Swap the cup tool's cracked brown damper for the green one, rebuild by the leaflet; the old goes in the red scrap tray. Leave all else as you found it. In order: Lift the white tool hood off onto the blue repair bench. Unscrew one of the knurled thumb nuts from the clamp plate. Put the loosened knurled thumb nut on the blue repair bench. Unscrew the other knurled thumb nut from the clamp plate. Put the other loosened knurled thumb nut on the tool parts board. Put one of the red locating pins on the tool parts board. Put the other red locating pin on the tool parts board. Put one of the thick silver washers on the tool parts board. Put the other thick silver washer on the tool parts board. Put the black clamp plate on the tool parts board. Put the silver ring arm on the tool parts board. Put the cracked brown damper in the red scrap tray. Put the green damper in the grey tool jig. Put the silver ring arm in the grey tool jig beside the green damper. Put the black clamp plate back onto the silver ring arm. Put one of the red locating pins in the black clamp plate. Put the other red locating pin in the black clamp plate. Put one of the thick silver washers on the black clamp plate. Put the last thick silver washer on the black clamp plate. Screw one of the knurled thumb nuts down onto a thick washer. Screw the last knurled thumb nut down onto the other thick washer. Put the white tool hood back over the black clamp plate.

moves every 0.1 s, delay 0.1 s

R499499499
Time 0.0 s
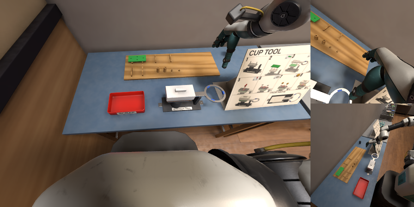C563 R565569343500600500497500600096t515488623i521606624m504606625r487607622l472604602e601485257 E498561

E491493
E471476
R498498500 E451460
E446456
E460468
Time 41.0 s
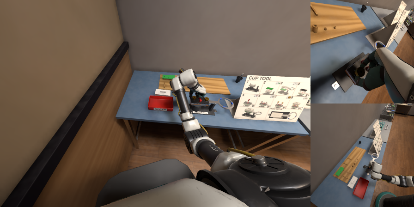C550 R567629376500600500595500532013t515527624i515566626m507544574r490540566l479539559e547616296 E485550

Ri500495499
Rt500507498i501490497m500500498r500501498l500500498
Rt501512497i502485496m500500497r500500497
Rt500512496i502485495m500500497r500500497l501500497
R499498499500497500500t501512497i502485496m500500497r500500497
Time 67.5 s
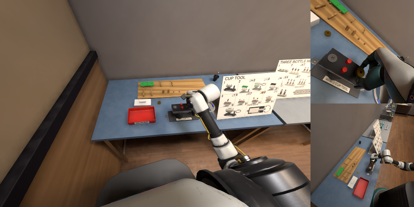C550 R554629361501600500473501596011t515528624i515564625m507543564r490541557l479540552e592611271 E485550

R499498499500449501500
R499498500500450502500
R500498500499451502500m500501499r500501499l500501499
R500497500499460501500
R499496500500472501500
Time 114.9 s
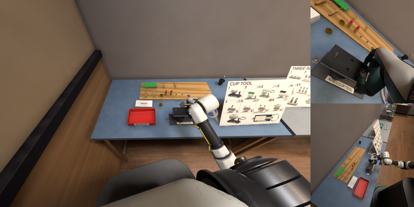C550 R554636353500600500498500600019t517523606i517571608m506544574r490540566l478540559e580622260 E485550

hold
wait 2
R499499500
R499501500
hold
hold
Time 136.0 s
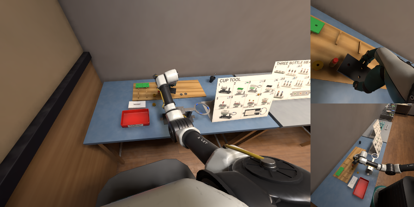C550 R526640407500600500519500598051t515514625i524580625m506580625r490543556l478542551e529607305 E485550

B501500510
B502501527
R499498499 B504502544
B505502555
B505503561
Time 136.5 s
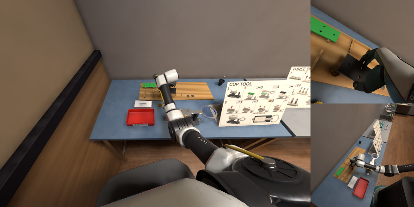C550 R526640407500600500519500598051t515514625i524580625m506580625r490543556l478542551e529607305 E485550

B505503559
B504502552
B503501537
B501501519
hold
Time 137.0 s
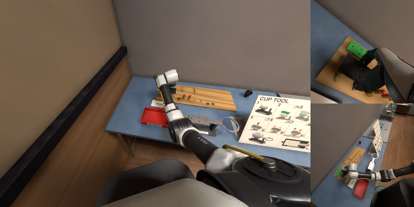C550 R526640406500600499519500598051t515514625i524580625m506580625r490543556l478542551e529607304 E485550

hold
hold
hold
hold
hold
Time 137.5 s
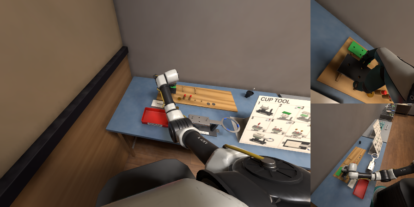C550 R526640407500600500519500598051t515514625i524580625m506580625r490543556l478542551e529607305 E485550

hold
R499506498
R499516498
R499522499500500499500
R499522500
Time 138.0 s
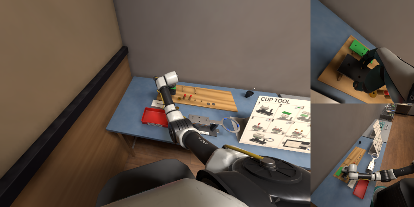C550 R526646407500600499519501598051t515514625i524580625m506580625r490543556l478542551e529608304 E485550

R499520499
R499518498500501499500
R499510499
R499502499
hold
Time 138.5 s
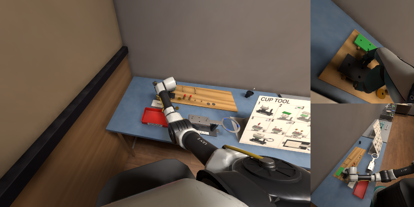C550 R526654407502600499520500598051t515514625i524580625m506580625r490543556l478542551e529608304 E485550

hold
Rt500508499i500496500m500496500
Rt500499500i500499500m500499500
Rt500498500i500502500m500502500
R500497499t500496500i500504500m500504500
R500487498t500494500i500508500m500508500r500499502l500499501
R501476495i500506500m500506500r500496504l501498505
R509470484501498500500t500497500i500503500m500503500r500499505l500499503
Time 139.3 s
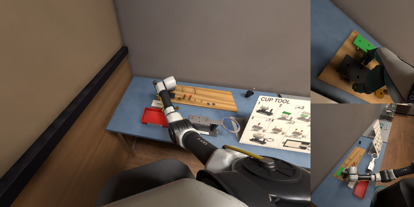C550 R526649406501600499520500598066t515506625i524587626m506587626r490541558l478541553e529608303 E485550

R518471471500497500500r500499503l501499505
R525474461500496500500r500501504l501499504
R528476457500496501500t500501500
R529479455499496501500r500500503l500500502
R529479454499496500500r500500502l500500501
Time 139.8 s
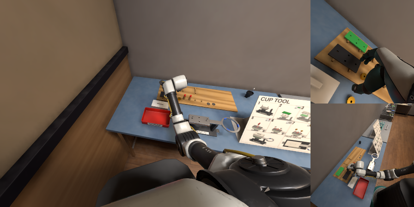C550 R538637389501600501514499599067t515506625i524588626m506588626r490541564l479539559e541619291 E485550

R529479454499496500500
R529479455499496500500r500499501
R529479456499496500500r500499501
R527481458499496501500
R521484466499496501500
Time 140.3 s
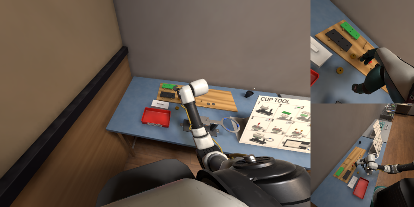C550 R553628367500600501508499600066t515506625i524588626m506588626r490540566l479539559e567622277 E485550

R515488476
R507493487
R501497495
hold
hold
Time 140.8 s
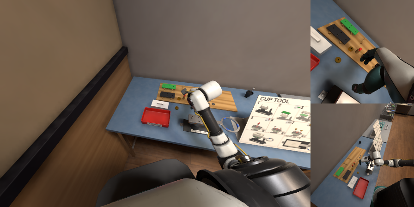C550 R557625361500600500506500600066t515506625i524588626m506588626r490540566l479539559e579619273 E485550

hold
hold
B499500499
B491500489
B478500472
